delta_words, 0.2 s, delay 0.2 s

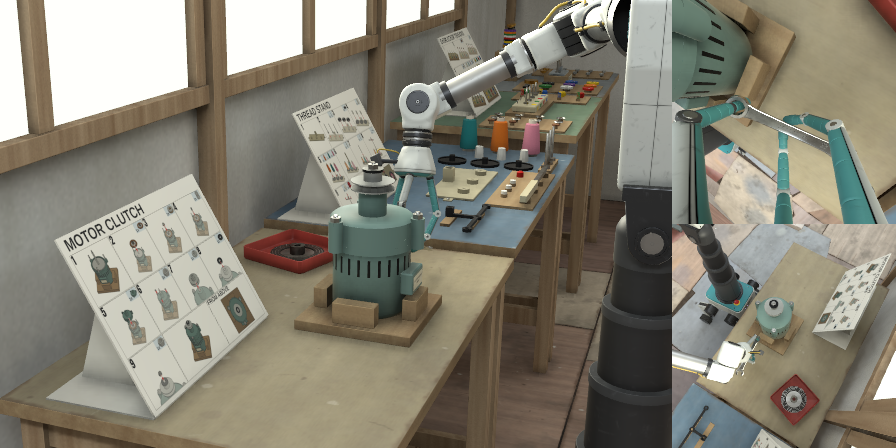R 153 612 1830, -6 96 -27, 35 28 89, 37, tips 0 -64 200, 5 2 198, -6 2 199. Base. Camera 696, 0 29 96, 100 -1 0

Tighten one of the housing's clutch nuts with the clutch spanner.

R right 8 up 25 away 19 tipaway 15 tipright 5 close 1t500496499i493501498m503500499 B500500500
